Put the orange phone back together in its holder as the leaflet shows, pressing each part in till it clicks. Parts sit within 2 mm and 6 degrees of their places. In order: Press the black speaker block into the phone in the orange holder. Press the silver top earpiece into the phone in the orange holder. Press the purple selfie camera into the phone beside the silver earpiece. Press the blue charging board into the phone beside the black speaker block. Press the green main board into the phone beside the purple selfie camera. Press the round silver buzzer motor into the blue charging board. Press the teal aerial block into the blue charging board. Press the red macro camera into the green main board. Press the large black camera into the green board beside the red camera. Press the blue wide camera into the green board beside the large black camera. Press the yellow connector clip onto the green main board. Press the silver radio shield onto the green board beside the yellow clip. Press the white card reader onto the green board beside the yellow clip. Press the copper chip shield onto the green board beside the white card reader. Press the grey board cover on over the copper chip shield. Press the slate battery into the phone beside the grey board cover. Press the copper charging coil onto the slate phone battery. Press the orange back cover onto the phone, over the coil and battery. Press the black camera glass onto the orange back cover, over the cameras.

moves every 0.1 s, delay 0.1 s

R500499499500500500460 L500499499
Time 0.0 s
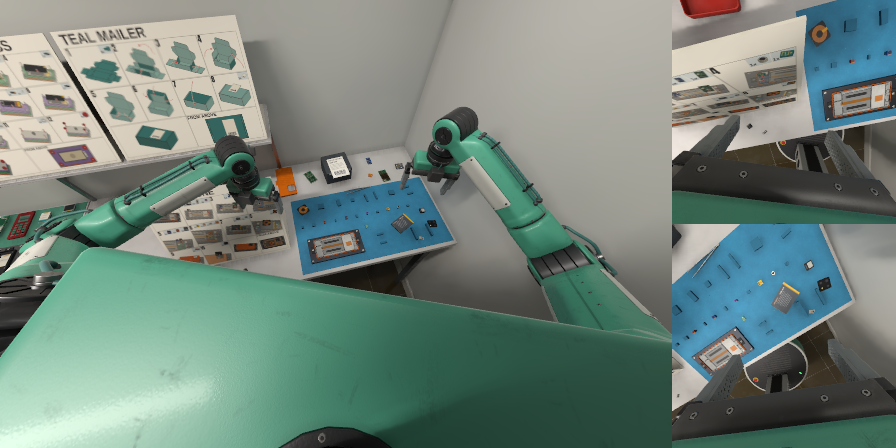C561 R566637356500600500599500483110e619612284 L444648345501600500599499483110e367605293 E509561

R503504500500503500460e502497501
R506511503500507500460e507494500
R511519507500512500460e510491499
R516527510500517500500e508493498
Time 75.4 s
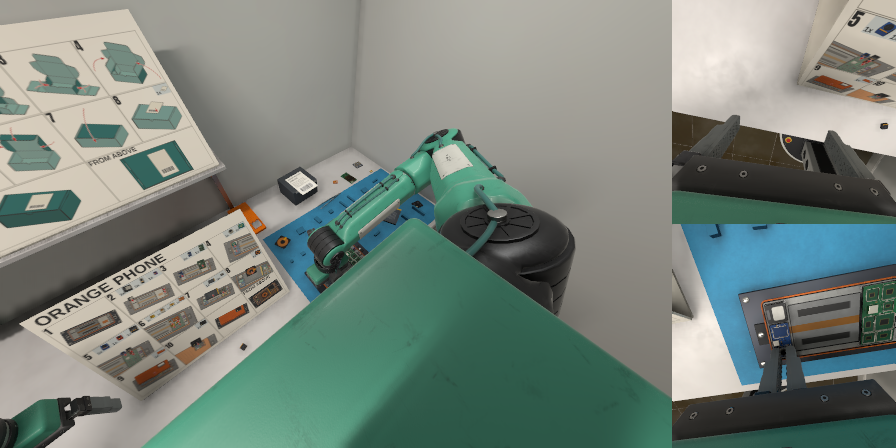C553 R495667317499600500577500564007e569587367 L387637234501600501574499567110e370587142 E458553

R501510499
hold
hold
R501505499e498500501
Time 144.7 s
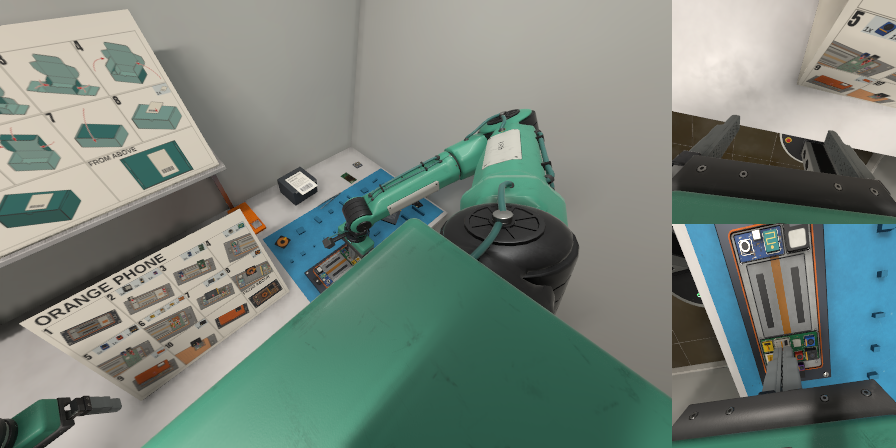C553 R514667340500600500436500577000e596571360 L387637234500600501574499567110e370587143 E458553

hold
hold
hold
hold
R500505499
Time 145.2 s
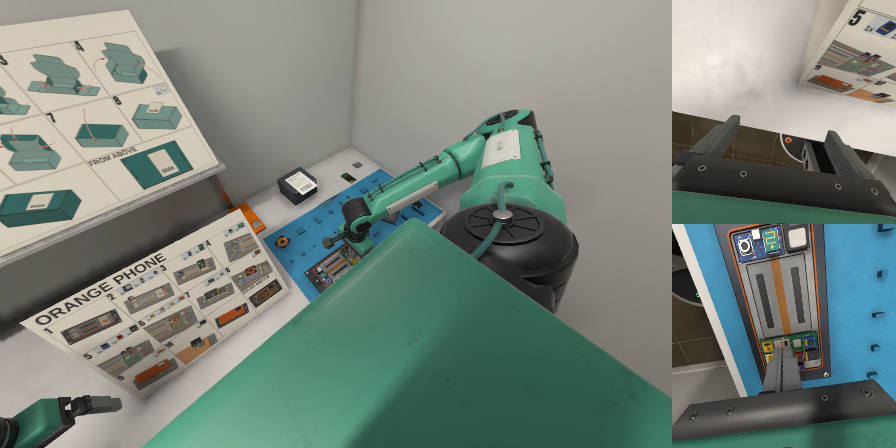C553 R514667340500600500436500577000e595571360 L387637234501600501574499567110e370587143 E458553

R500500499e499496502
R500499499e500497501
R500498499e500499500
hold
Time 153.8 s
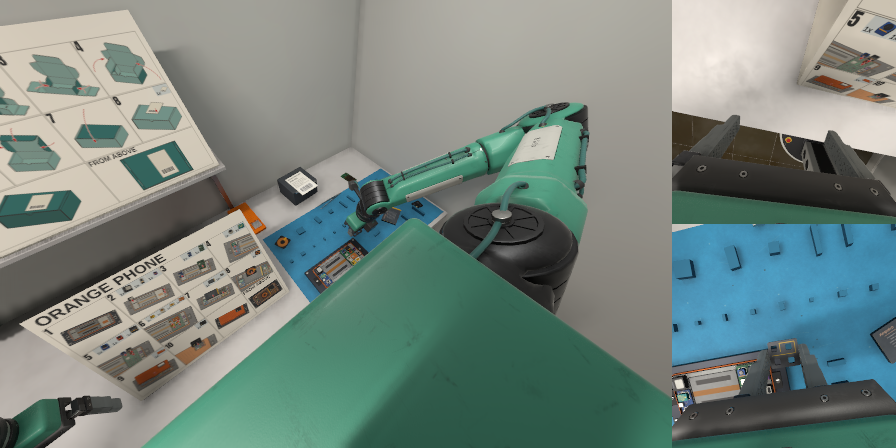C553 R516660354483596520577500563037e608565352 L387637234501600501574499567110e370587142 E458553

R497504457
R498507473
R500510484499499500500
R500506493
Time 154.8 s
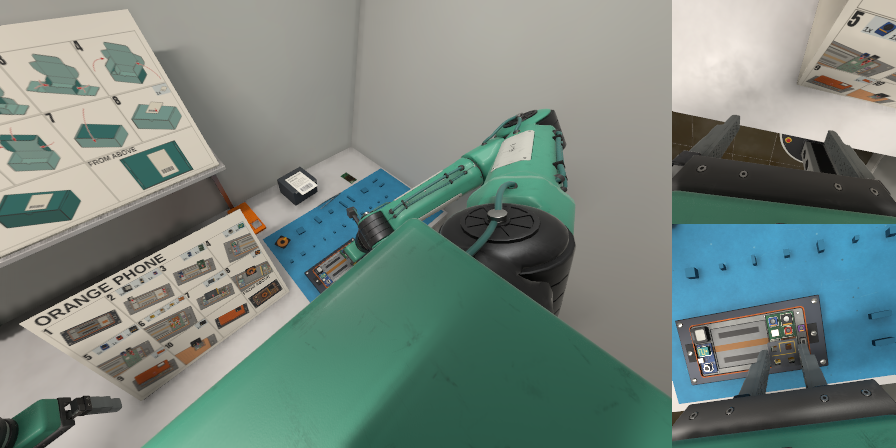C553 R515663337483596520577501564037e603569355 L387637234501600501574499567110e370587142 E458553

R501500500
hold
hold
R500503499
R500506499
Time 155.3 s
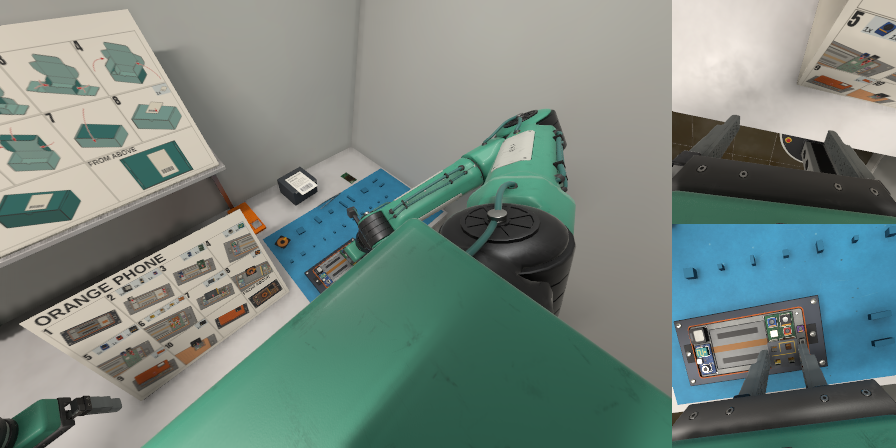C553 R515664338483596520577500564037e603569355 L387637234501600501574499567110e370587142 E458553

hold
R501501499
hold
hold
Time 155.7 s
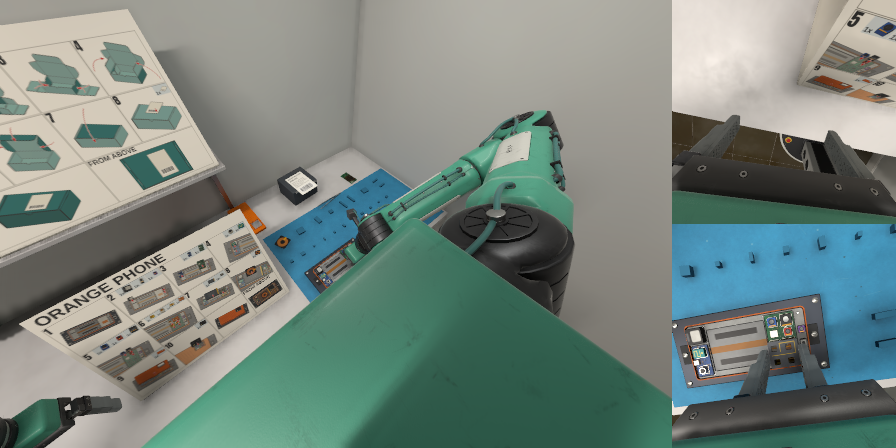C553 R515665337483596520577501564037e602570355 L387637234501600501574499567110e370587142 E458553

R501501500501499500500
R501503500
R501503499
hold
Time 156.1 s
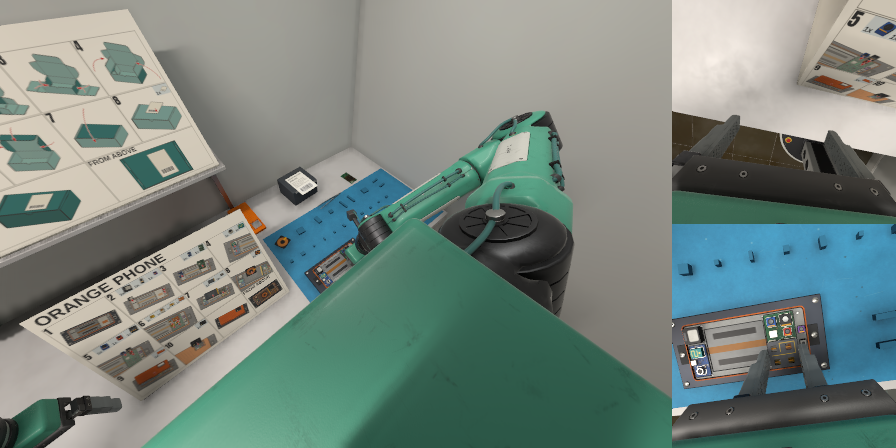C553 R515666338482596521576500565037e602570355 L387637234501600501574499567110e370587142 E458553

hold
R500503500
R500506500
R499508500
R499510501
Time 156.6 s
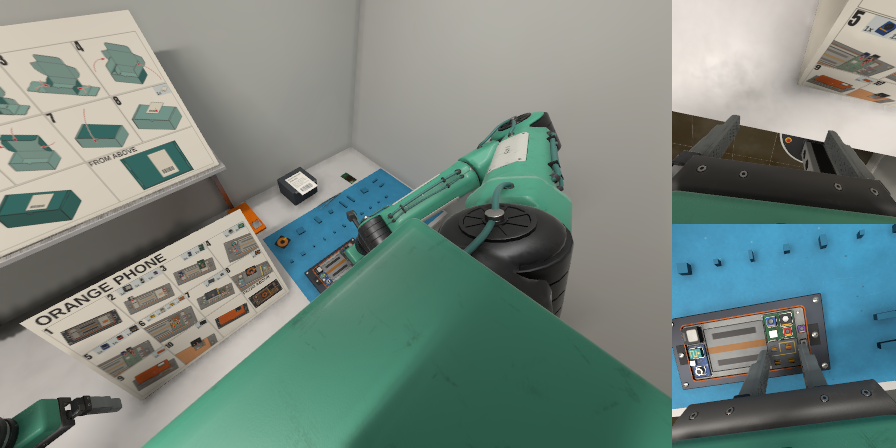C553 R515667338482596521576500565037e602571356 L387637234500600501574499567110e370587143 E458553

hold
hold
hold
hold
R500505500
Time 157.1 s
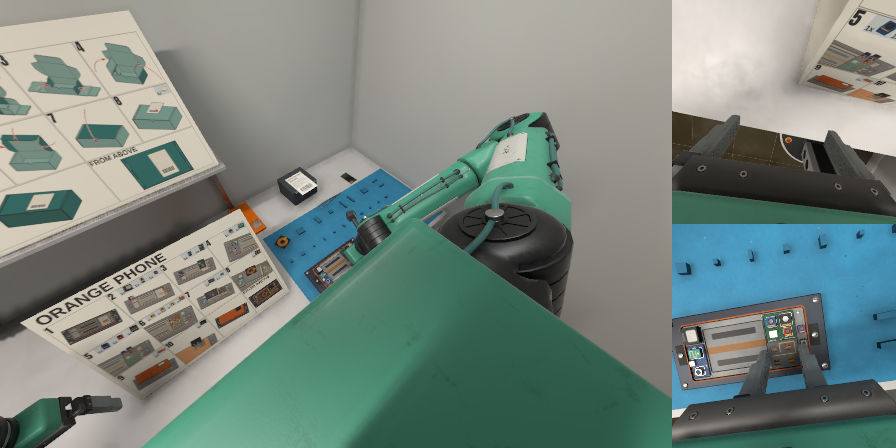C553 R515667338483596521576499565037e601571357 L387637235501600501574499567110e369588143 E458553

R500500499
R500499499
R500498499
hold
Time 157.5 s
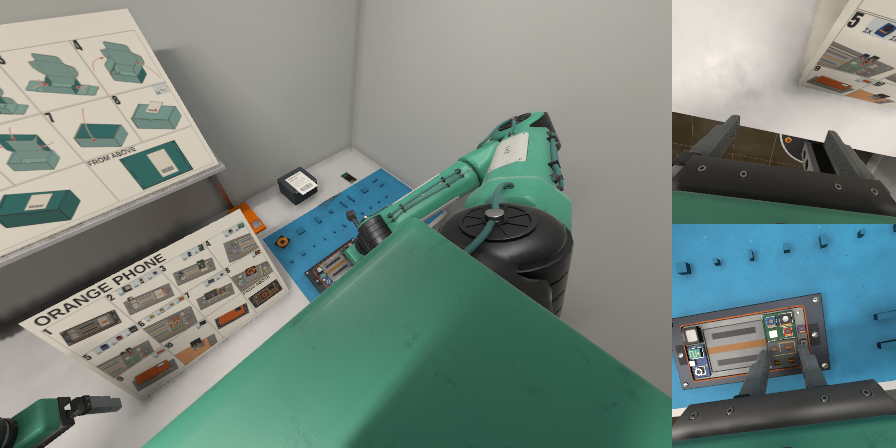C553 R515667337483596520576500565037e602571355 L387637234501600501574499567110e370587142 E458553

hold
hold
R500498499500501501510
R500498499500501501504
R500498499500500500500
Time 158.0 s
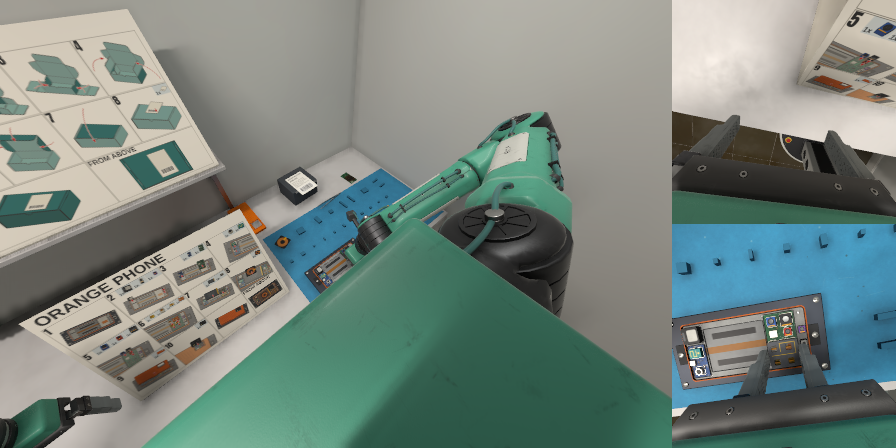C553 R515666337482596520576501564045e602571355 L387637234500600501574499567110e370587142 E458553

hold
R501495500
R502487501500499500500
R506484506499492499500
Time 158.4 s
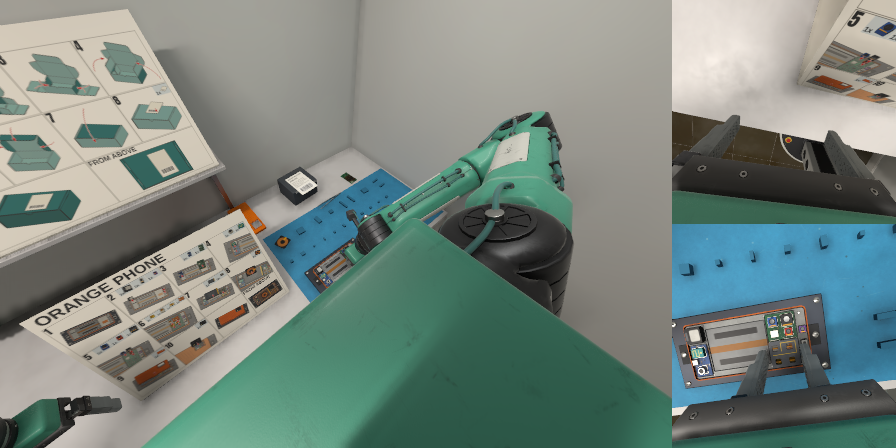C553 R515665337482596520576500565041e603570355 L387637234501600501574499567110e370587142 E458553

R513488515498480498500
R519492522498471497525
R522495526498467497500
R524498528498465496500
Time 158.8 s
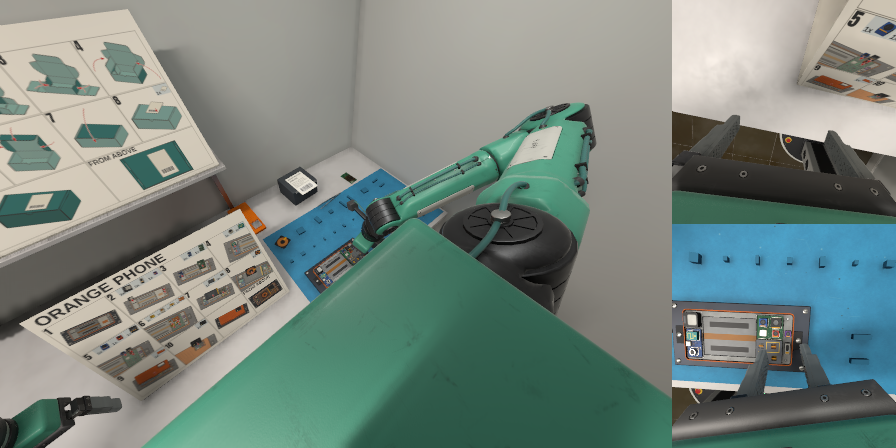C553 R521660345481598511551500586056e614561347 L387637234501600501574499567110e370587142 E458553

R525499530499463495500
R525499530499462495500
R525499530500462495500
R525499530501462495500
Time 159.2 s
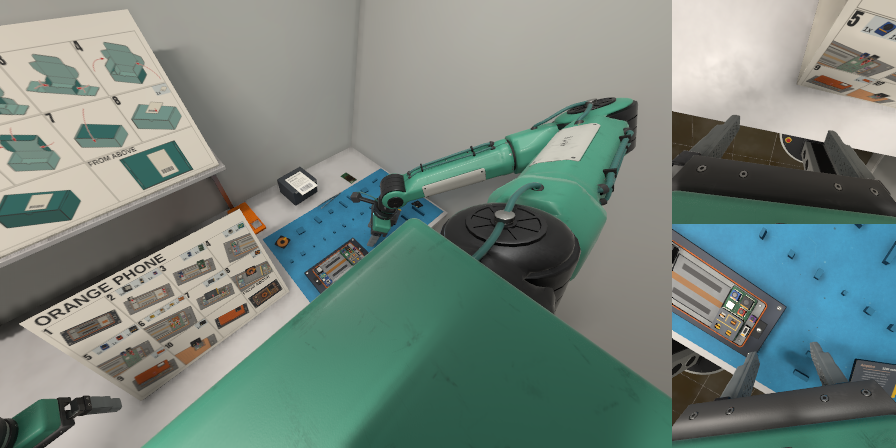C553 R531660357484599500504500600066e618558342 L387637234501600501574499567110e370587142 E458553

R526499530502462495500
R526499530502463496500
R526500531503463496500
R525500531504463496500
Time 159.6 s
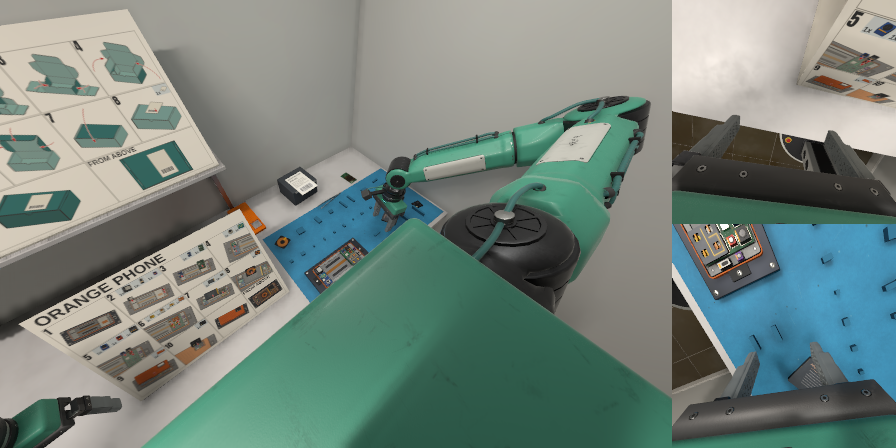C553 R543660373493600495443500582066e619556341 L387637234500600501574499567110e370587142 E458553

R524501529504465497500
R519503524503472498500
R513506516503481498500
R506507508502490499500
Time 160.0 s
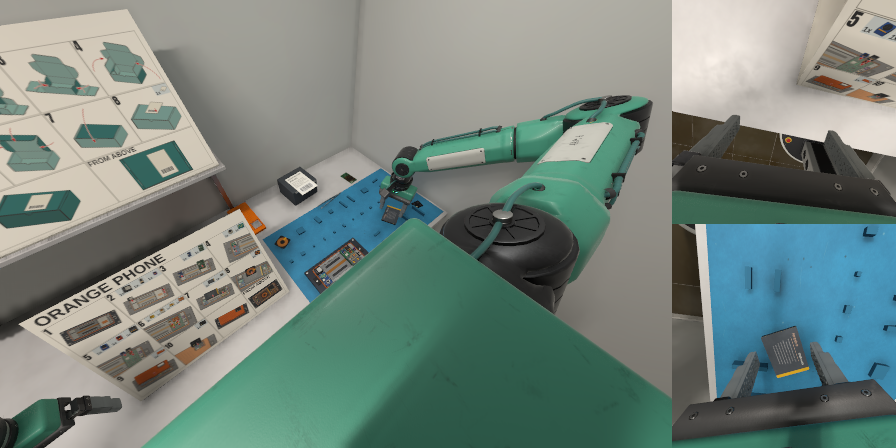C553 R553661385499600498412500547066e619557342 L387637234500600501574499567110e369587142 E458553

R502503502501496500500
hold
hold
hold
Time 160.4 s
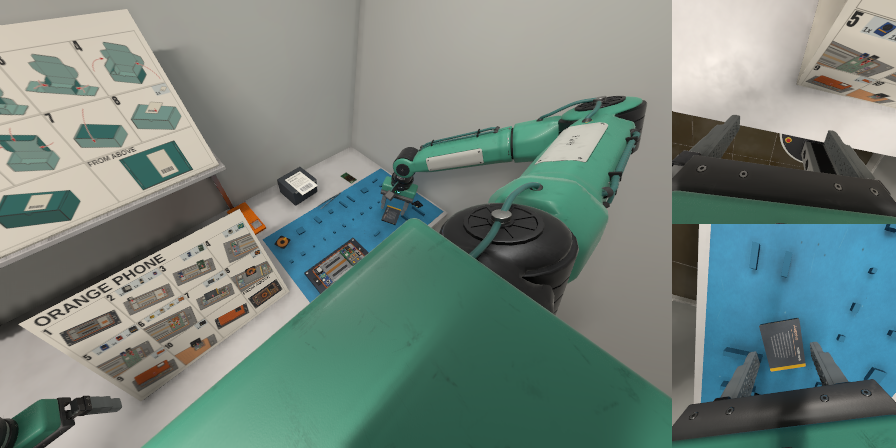C553 R553663386499600499409499541066e619557342 L387637234500600501574499567110e370587142 E458553

hold
R501506499
R501513499
R501514499
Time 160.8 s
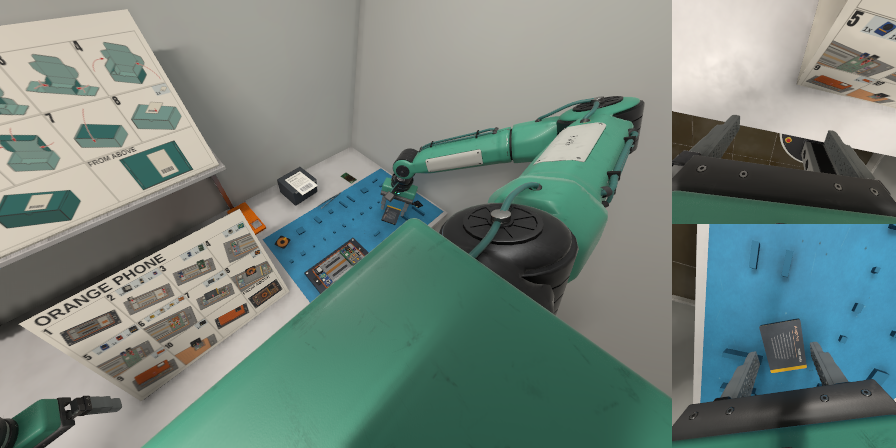C553 R554665386499600499409500542066e618557342 L387637234500600501574499567110e370587142 E458553

R500512499
R500510500
R500508499
R500504498
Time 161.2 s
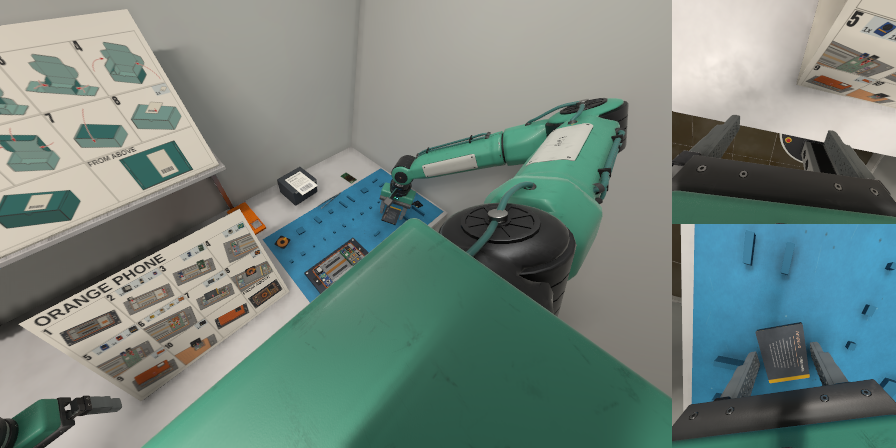C553 R554671386499600499409500542066e616559345 L387637234500600501574499567110e370587142 E458553

hold
hold
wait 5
R500499499500500499460
R500499499500500499460
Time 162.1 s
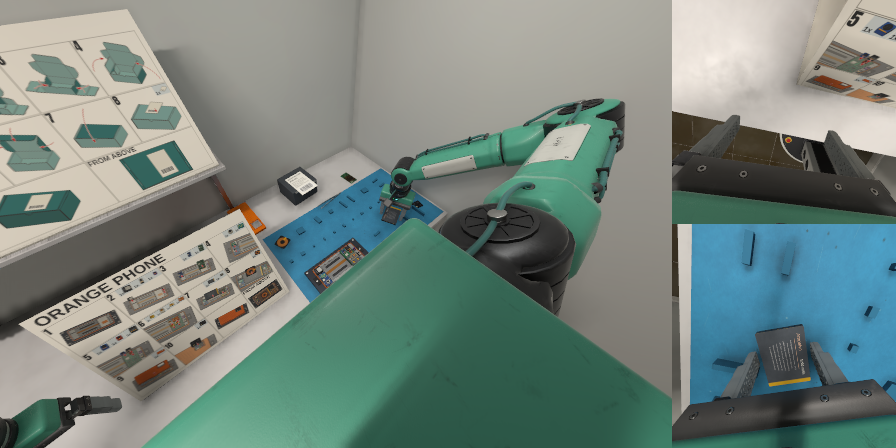C553 R554671386499600500409499542066e616559345 L387637234500600501574499567110e370587142 E458553

R500499499500500500490
R500499499500500500490
R501494499500500500490
R500487499
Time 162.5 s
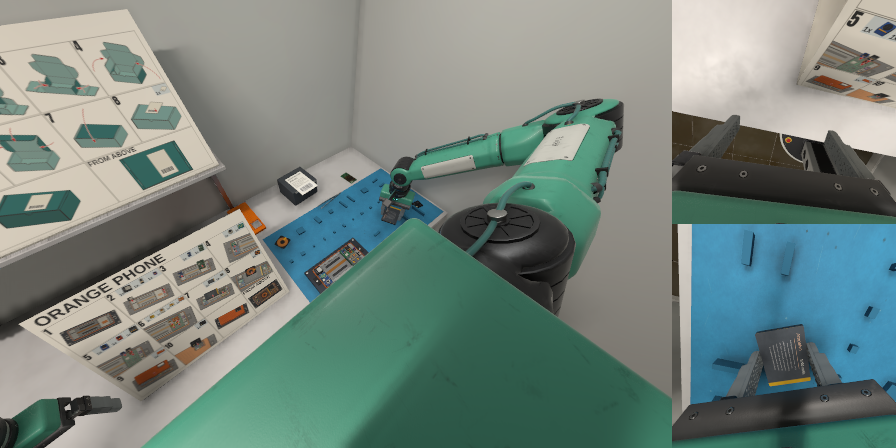C553 R554671386500600499409500542057e616559345 L387637234500600501574499567110e370587142 E458553

R495479494500501500500
R487474486500503500500
R478477476500505500500
R467486466500508500500
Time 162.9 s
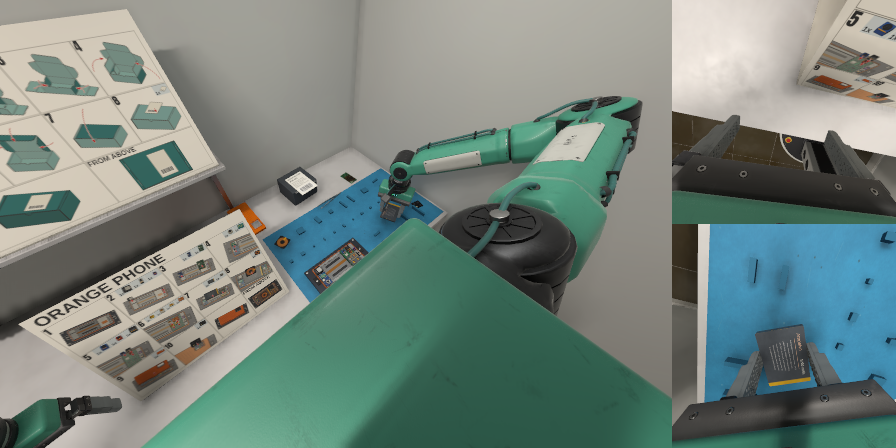C553 R548661380500600500411500546057e618557342 L387637234500600501574499567110e369587142 E458553

R462493460500509500500
R460497458500509500500
R461499459500509500500
R461500458500509500500
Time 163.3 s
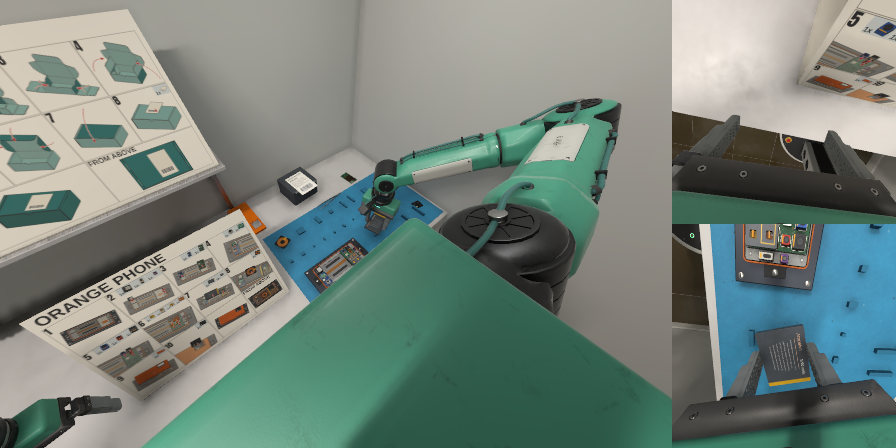C553 R533659365500600500417500556057e615560346 L387637234500600501574499567110e370587142 E458553

R461499459500509501500
R461499459499509501500e470517522
R462500459499509500500e462519524
R461500459500509500500
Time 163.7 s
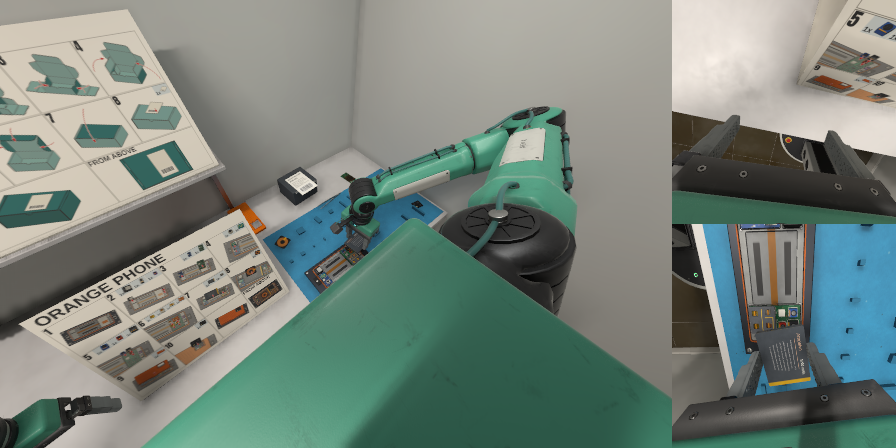C553 R513659345500600500427500569057e599570358 L387637234500600501574499567110e370587142 E458553

R465502462500509500500
R472504469500507500500
R481508478500505500500
R489511488
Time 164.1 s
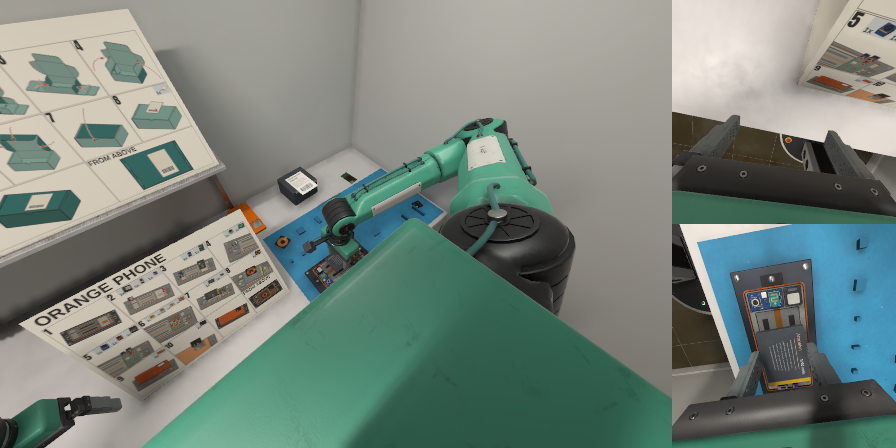C553 R502661332500600500434500576057e586578363 L387637234501600501574499567110e370587142 E458553

R496509495500501501500
hold
R501500499
hold
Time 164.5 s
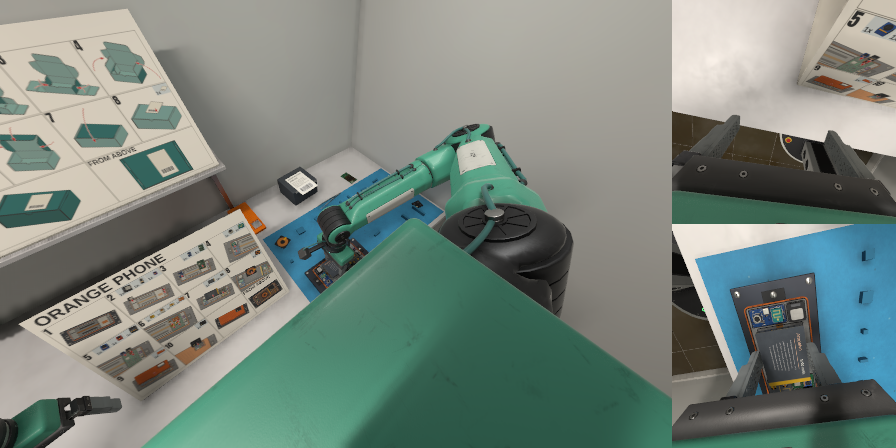C553 R499664330499600500436500577057e582582364 L387637234500600501574499567110e370587142 E458553

hold
hold
hold
R501499500
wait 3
R501504500
R502508500
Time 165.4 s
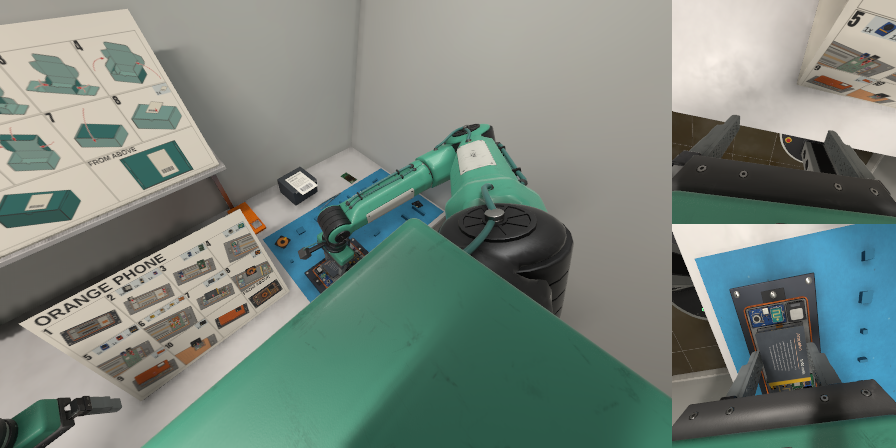C553 R500665330499600500436500577057e582582364 L387637234501600501574499567110e370587142 E458553

R502508499
R501507499
R501507499
R501511499
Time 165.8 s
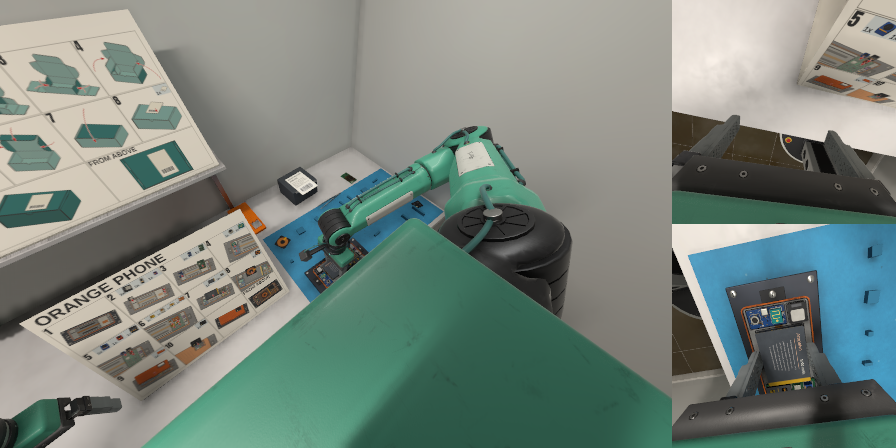C553 R500667330499600500436499577057e582583364 L387637234500600501574499567110e370587142 E458553

hold
hold
R501505499
R501500499
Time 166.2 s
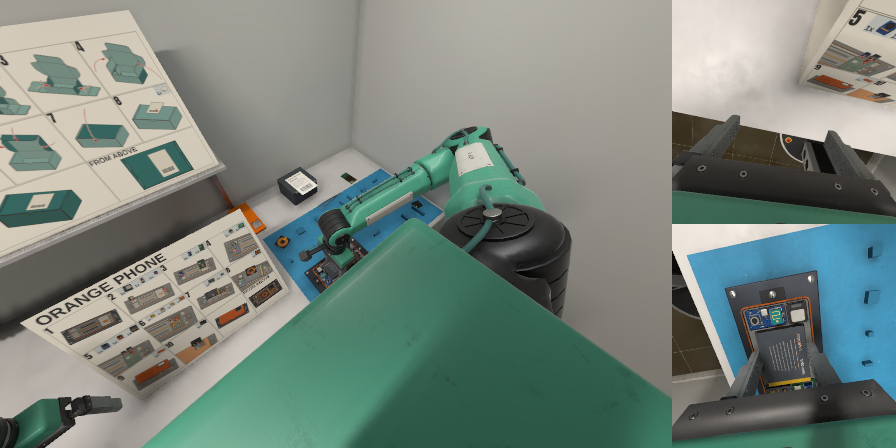C553 R499668330499600500436499577057e581583365 L387637234501600501574499567110e370587143 E458553

R501499499
R500498499
hold
hold
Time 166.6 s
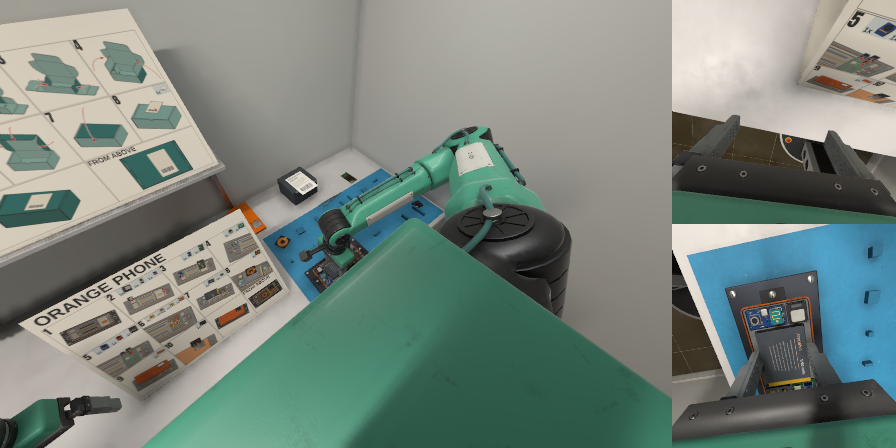C553 R500667330499600500436499577057e582583364 L387637234501600501574499567110e370587142 E458553

hold
R500498499500500500510
R500498499500500500504
hold
hold
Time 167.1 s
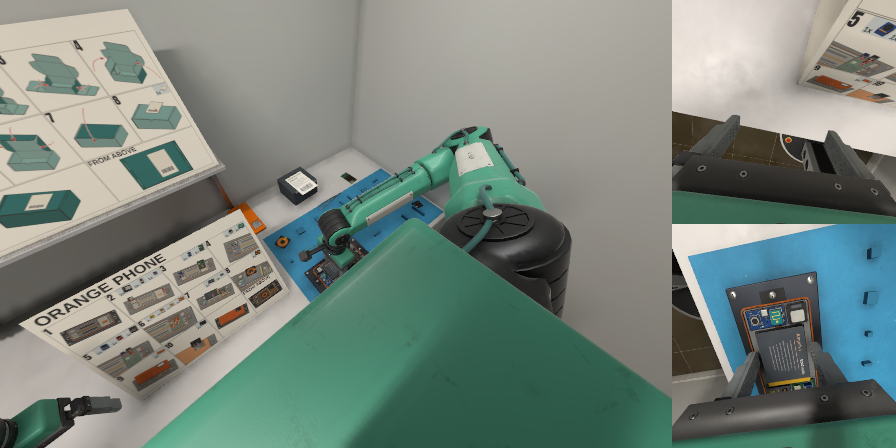C553 R499667330499600500436499577061e582583364 L387637234501600501574499567110e370587142 E458553

R501496500
R501488500
R493484504500498500500
R479486511500495500500e481496508
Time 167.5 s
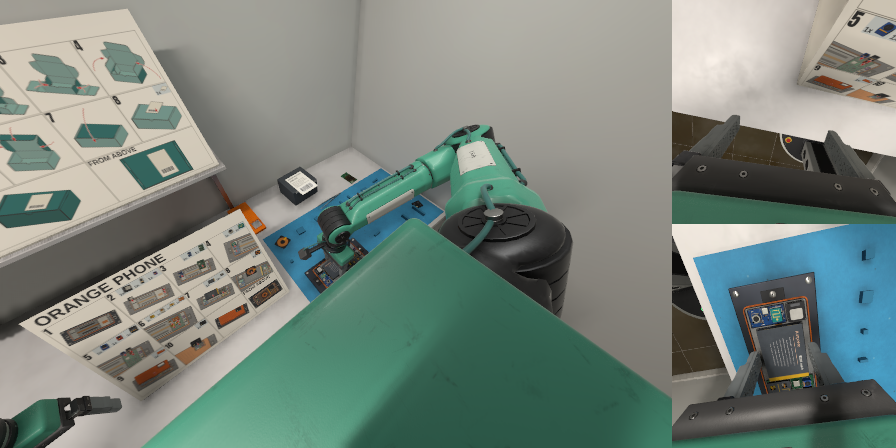C553 R498663331499600500435499576061e581582365 L387637234500600501574499567110e370587142 E458553

R466491518500492500495e470499511
R458495523500489500500e463502511
R454498525500487500500e459503510
R453499525500487500500e458502509
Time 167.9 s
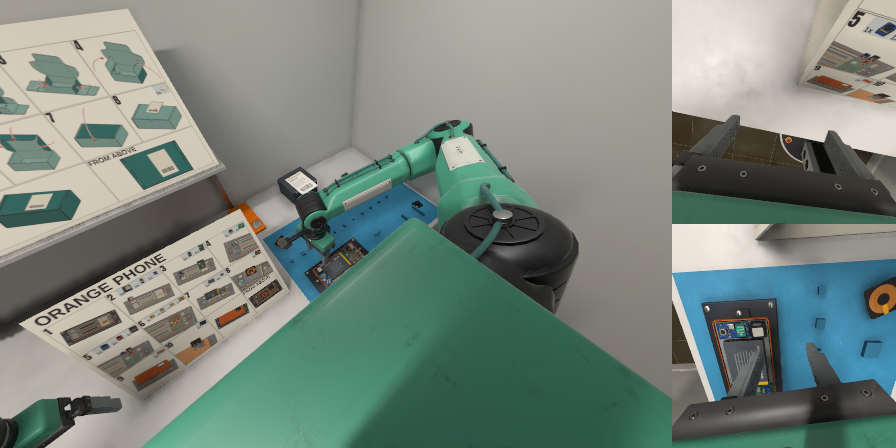C553 R483661339499600500425500566056e571581368 L387637234501600501574499567110e370587142 E458553

R453500525500488500500e457502507
R453501525500488500500
R457503523501489501500
R466506518501491501500
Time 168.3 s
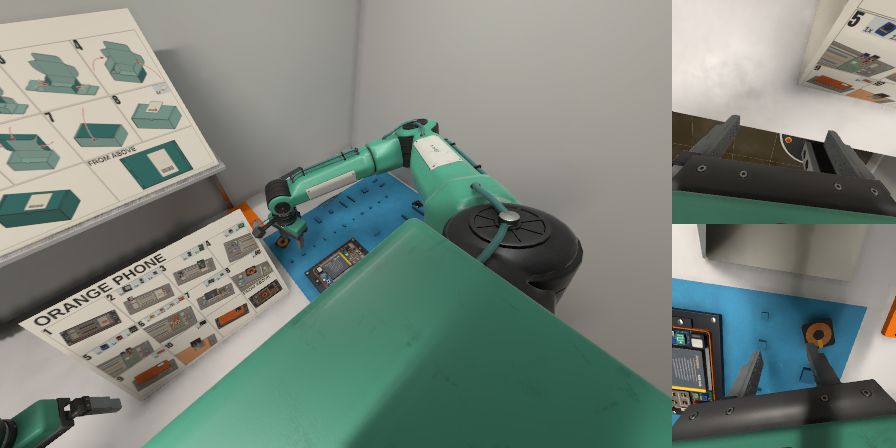C553 R460661351500600499413500549056e548583371 L387637234501600501574499567110e370587142 E458553

R478509512500494501500
R489511507500497501500
R497510503501499500500
hold
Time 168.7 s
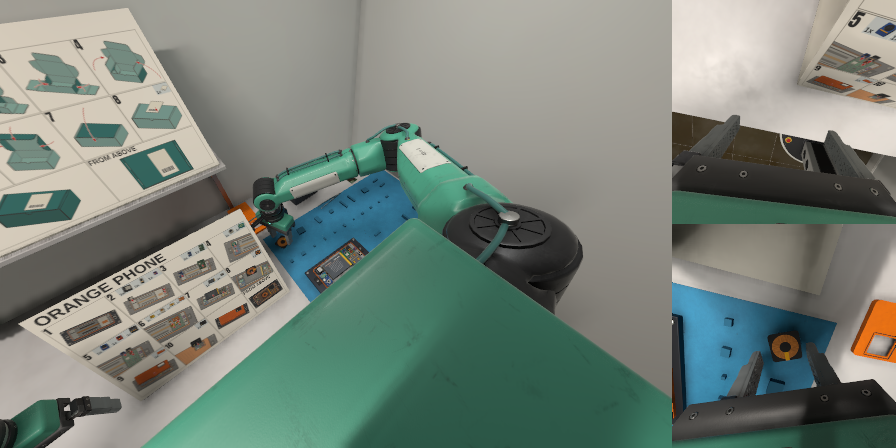C553 R453666355500600499410500544056e542585371 L387637234501600501574499567110e370587142 E458553

hold
hold
hold
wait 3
R501504500
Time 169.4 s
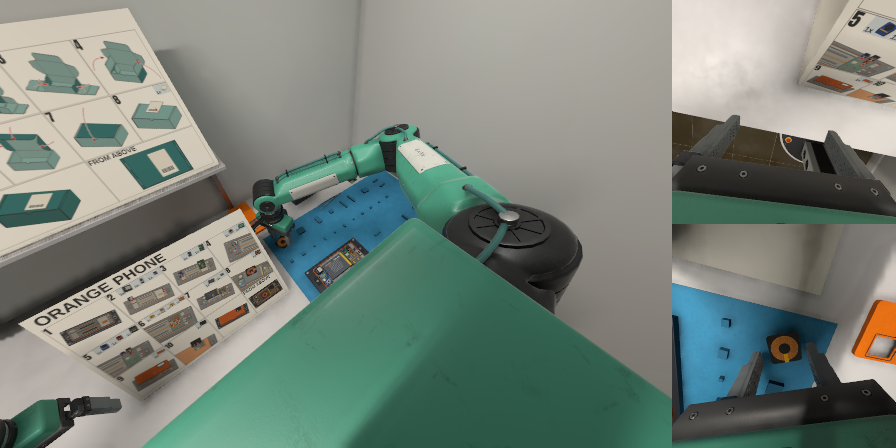C553 R453666355500600500410500544056e542585371 L387637234501600501574499567110e370587142 E458553

R501508500
R501508499500499501500
R500507500
R501504500
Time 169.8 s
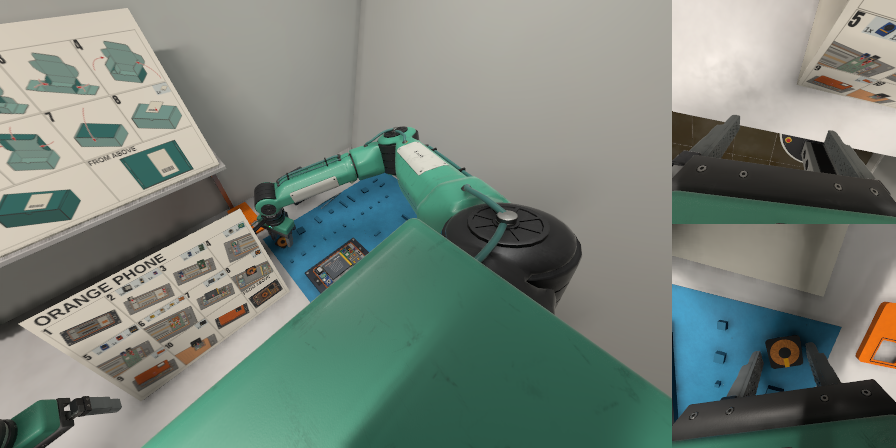C553 R453669355499600500410500543056e542587370 L387637234501600501574499567110e370587142 E458553

hold
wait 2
R500499500
R500499500500500500460
R500499500500500500460
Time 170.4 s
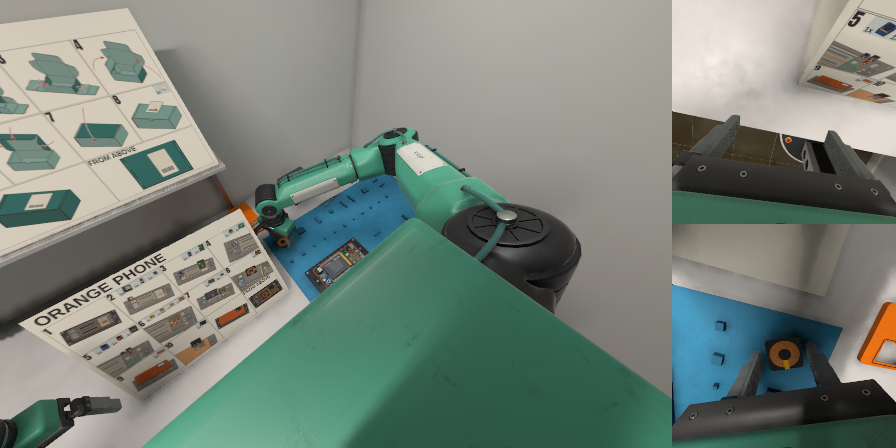C553 R453670355499600500410500543056e541587370 L387637234501600501574499567110e370587142 E458553

R501499500500500500460
R502499499500500500490
R502499499500500500490
R502499499500500500490
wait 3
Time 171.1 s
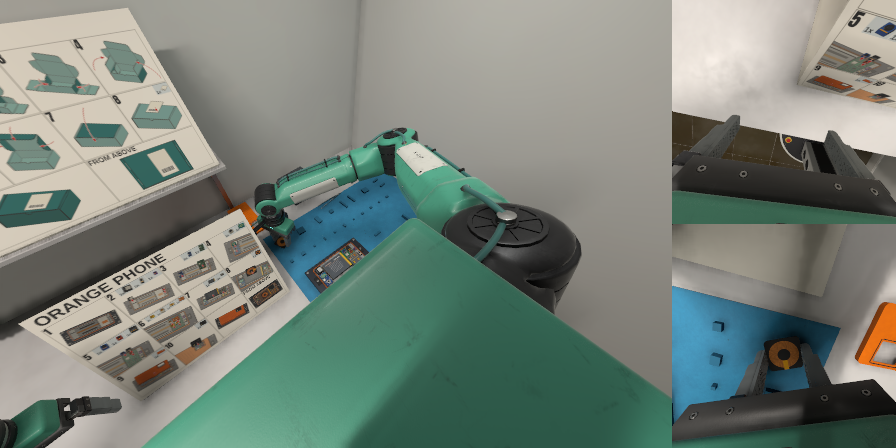C553 R453670355499600500410499543043e541587370 L387637234501600501574499567110e370587142 E458553

hold
R502491499
R504483498499501500500
R514479493500503500500e512488504
R526480487500506500500
